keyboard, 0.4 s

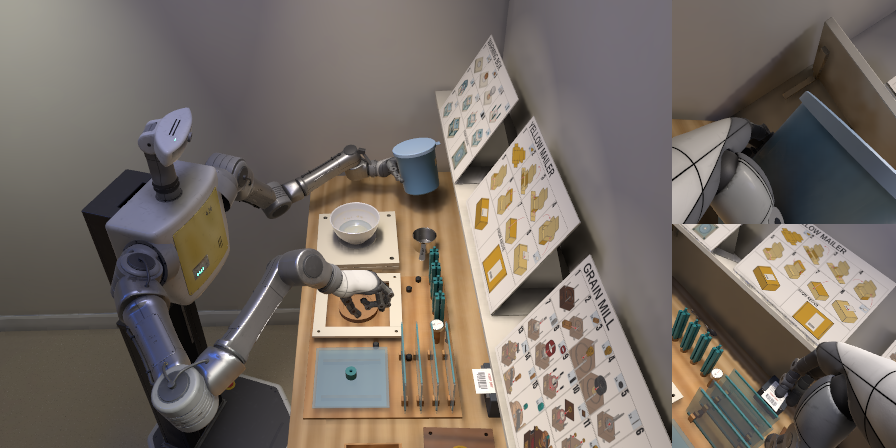R 9 1080 1022, 17 99 4, 95 -17 25, 40, tips 14 23 134, 26 79 135, 7 79 135, -11 44 71. L 201 1294 1877, 64 -9 -77, -77 -1 -64, 104, tips 8 14 130, 25 -122 129, 7 -121 131, -11 -118 129. Base. Camera 1432, -4 63 78, 100 6 0

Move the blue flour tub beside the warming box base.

L> a82 r2 w9 k1 q1 thumb -1 1 0 middle 0 1 1
